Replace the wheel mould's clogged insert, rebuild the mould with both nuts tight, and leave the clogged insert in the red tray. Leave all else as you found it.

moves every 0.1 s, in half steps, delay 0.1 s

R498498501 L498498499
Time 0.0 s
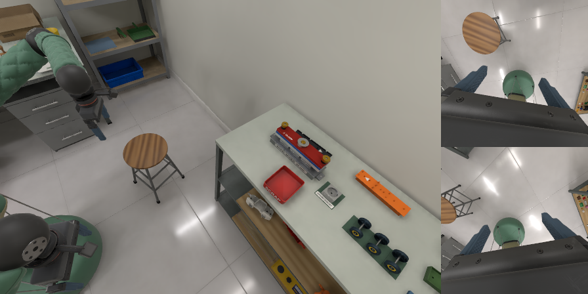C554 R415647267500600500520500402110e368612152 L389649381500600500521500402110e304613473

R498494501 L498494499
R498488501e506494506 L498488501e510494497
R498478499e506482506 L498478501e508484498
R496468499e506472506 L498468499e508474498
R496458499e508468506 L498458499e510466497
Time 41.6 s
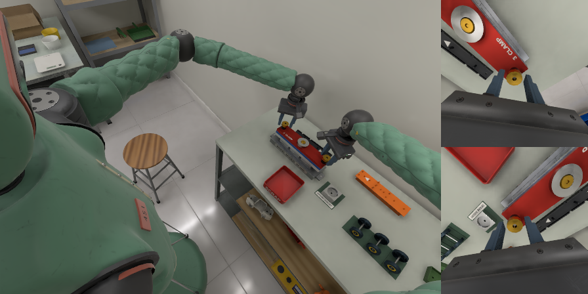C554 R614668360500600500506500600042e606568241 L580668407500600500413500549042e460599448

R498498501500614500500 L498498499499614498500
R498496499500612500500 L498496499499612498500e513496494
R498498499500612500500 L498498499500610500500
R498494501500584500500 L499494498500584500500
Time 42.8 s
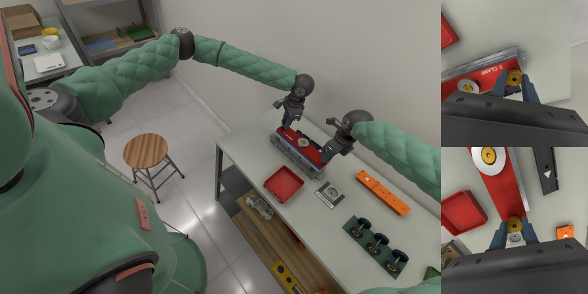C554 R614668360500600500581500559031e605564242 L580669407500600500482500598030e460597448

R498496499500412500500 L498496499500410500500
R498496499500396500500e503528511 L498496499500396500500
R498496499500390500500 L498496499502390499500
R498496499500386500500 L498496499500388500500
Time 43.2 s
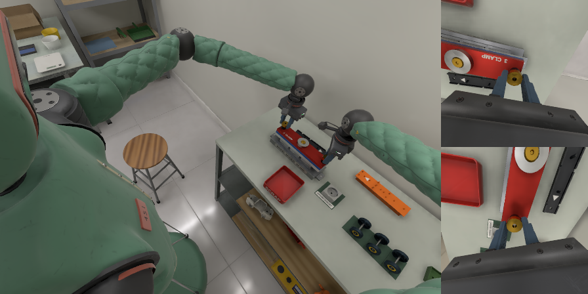C554 R614668360500600500520500598031e606567241 L580668407500600500420500560029e460597448

R498496499500386500500e502524512 L498496499500386500500e512518492
R498496499500386500500 L498496499500386500500
R498496499500390500500 L498496499500388500500
R498496499500390500500e502522512 L498496499500388500500e512516492
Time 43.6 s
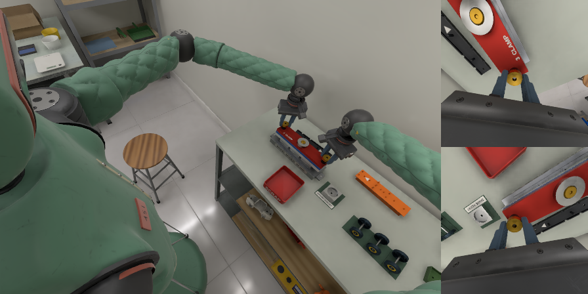C554 R614668360500600500443500582031e606569240 L580668407500600500401500483029e460600448

R498496499500388500500 L498496499500390500500
R498496499500386500500 L498496499500386500500
R498496499500386500500e502522512 L498496499500386500500e512516492
R498496499500388500500 L498496499500390500500
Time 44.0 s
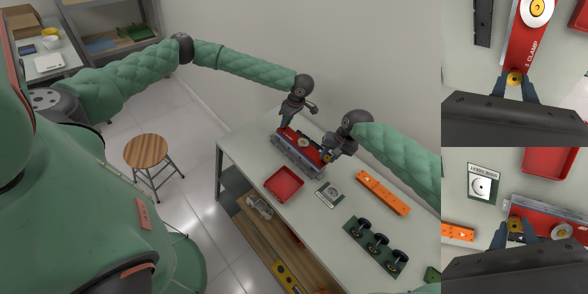C554 R614668360500600500403500525031e606571240 L580668407500600500436500423029e460602447

R498496499500386500500 L498496499500388500500
R498496499500388500500e500518515 L498496499500386500500e510516493
R498496499500386500500 L498496499500386500500
R498496499500390500500 L498496499500390500500
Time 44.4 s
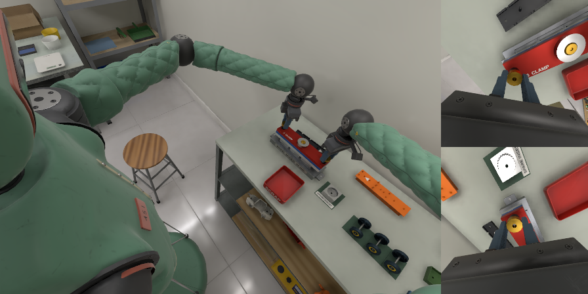C554 R614668360500600500416500446031e606573239 L580668407500600500512500401029e459604447

R498496499500390500500 L498496499500388500500e510516493
R498496499500388500500e500520515 L498496499500388500500
R498496499500386500500 L498496499500386500500
R499496498500388500500e500518515 L498496499500388500500
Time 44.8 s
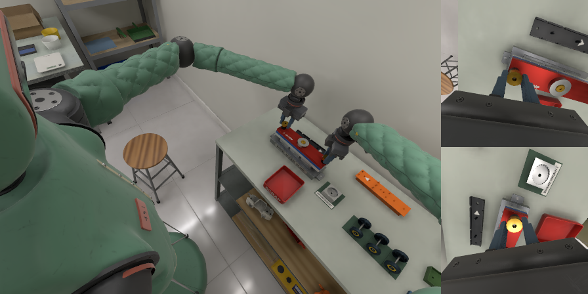C554 R614668360500600500480500402031e607575238 L580668407500600500580500440029e459606447

R499496498500386500500 L498496499500388500500
R499496498500390500500e500514519 L498496499500390500500
R498496499500388500500 L498496499500386500500e512520490
R498494499499390498500 L498496499500388500500
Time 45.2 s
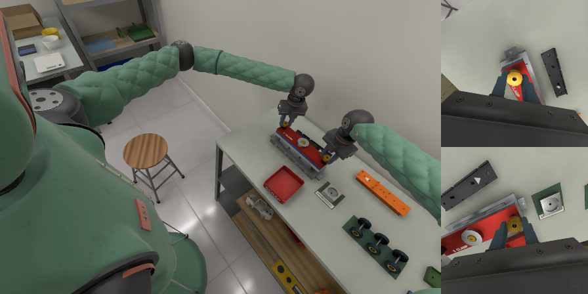C554 R614668360500600500557500418031e607576238 L580668407500600500599500517029e459609447

R498492499499402498500 L498492499500402500500
R498494499500432500500 L498494499500434500500e510510493
R498492501500462500500 L498492499500464500500
R498494499 L498492499500486500500
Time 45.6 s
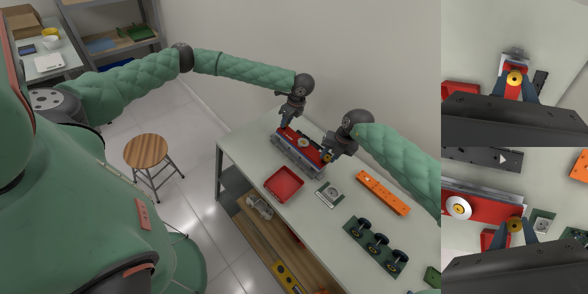C554 R614667360500600500591500458031e607576238 L580667407500600500578500563029e459610446

L498496499
hold
hold
R498488499 L498482501
R500480500 L498468499502504499500
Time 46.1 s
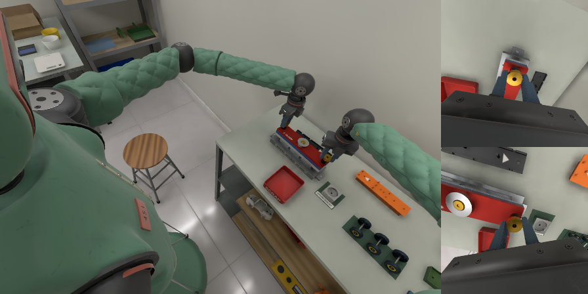C554 R614666360500600500591500459031e607576238 L580666408500600500577500564029e459610446

R511474503500504500500 L487458491499522498500
R526474504500508500500 L476464482500546500500
R544482507500514500500 L463488474500572500500
R560494511500520500500 L452516466500594500500e483502507
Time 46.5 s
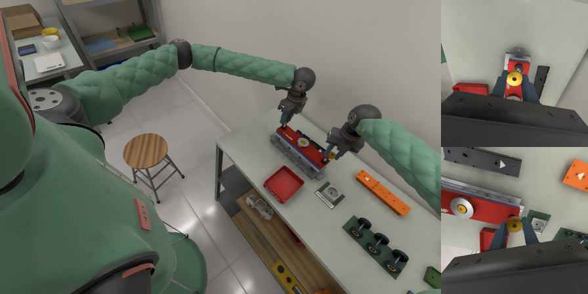C554 R619662361500600500589500454031e607575238 L576661404500600500592500538029e457607448

R579514513500522500500 L439544458500606500500e477516507
R589532519500522500500 L430560450500610500500e475524506
R586556516499522498500 L430576450501610502500e476532503
R573572513501522498500 L442580459499606502500e482530501
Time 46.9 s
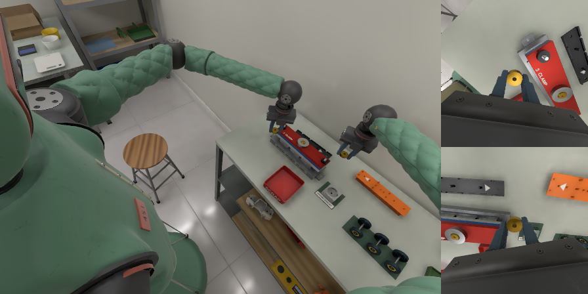C554 R639671365500600499579500438031e606580245 L561675394500600501589500454029e449610450

R553588509501518498500 L457580469498586501500e491532497
R537596505501512498500 L468580478500562500500e498536492
R517584501 L484568488500534500500e503534491
R506568498 L492554494e509530489
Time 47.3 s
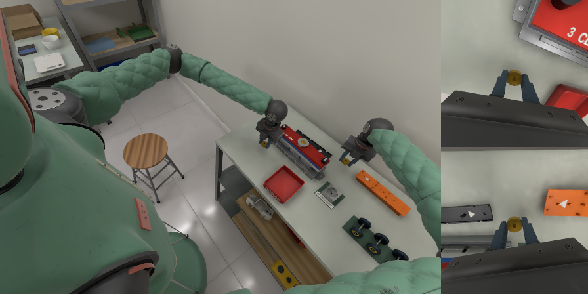C554 R646690366500600500574500433031e605591252 L556691390500600500564500423029e446616450

R498540499 L498532499
R496524499 L498518499
R498508499 L499506498
hold
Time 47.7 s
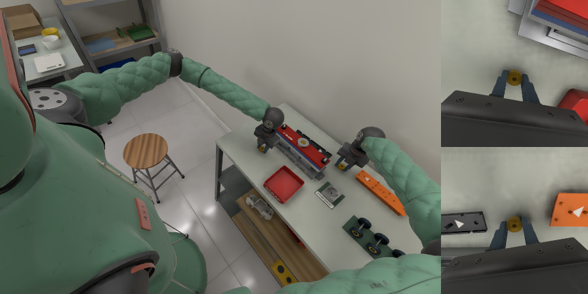C554 R646695366500600500574500433031e605595253 L556695390500600500564500423029e446619450

R498498499
hold
hold
hold
R499496498500500500519 L498498499500500500540
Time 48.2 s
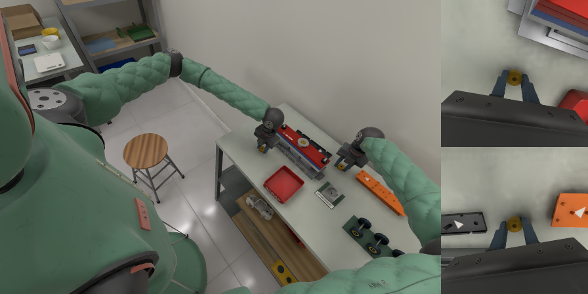C554 R646695366500600500574500433031e605595253 L556695390500600500564500424029e446619450

L498498499500500500540
L498496501500500500540
R498494499 L498494501500500500526
R498480499 L498484499
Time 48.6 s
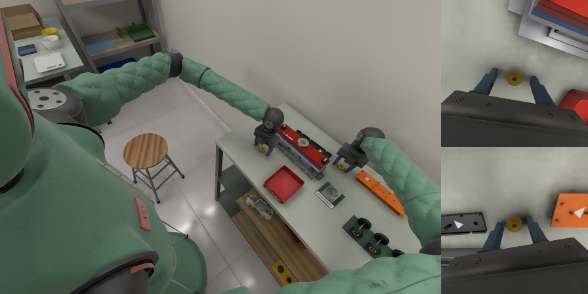C554 R646695366500600500574500433050e605595253 L556695390500600500564500424069e446619450

R498460499 L501468496500504500500
R498434499 L511446488502518499500
R499414498500504500500e500466513 L524430476500538500500
R504404499500512500500 L540422465500562500500
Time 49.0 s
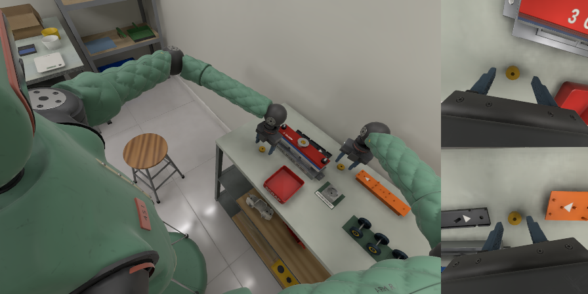C554 R646683366500600500574500432050e605588251 L559686388500600500553500415076e449614450

R508406498500522500500 L555422460500580500500
R508426498500528500500 L571426459500588500500
R510440499500528500500 L588424465500590500500e593458463
R504466499e496498522 L594436480500592500500e594464457
